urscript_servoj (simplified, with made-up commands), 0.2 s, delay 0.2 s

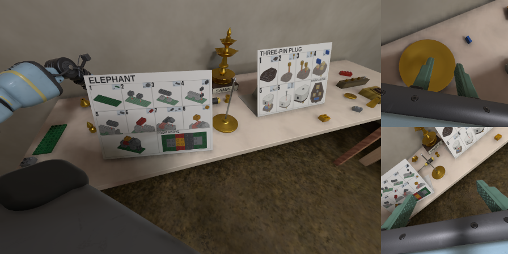R joints 130 59 -43 134 -87 90 66, 413 -197 423, 69 39 -60, 31 -92 -24, 110. L joints 83 75 -50 65 -87 49 -18, 602 668 106, 68 0 -73, 1 -100 1, 38. Torso joints 362. Base. Head 26 46. Camera 202 35 484, 63 30 -72, 43 -90 0
right: servoj([2.2668, 1.0306, -0.7490, 2.3318, -1.5151, 1.5751, 1.1490])
right: rq_move(0)
left: servoj([1.4546, 1.3152, -0.8735, 1.1350, -1.5224, 0.8478, -0.3055])
left: rq_move(167)
set_torso([0.362])
set_base([0.000, 0.000, 0.0000])
set_head([0.4495, 0.8008])

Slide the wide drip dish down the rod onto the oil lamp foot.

left: servoj([1.4133, 1.2735, -0.8661, 1.0143, -1.4853, 0.7900, -0.3789])
set_base([0.000, 0.000, 0.0002])
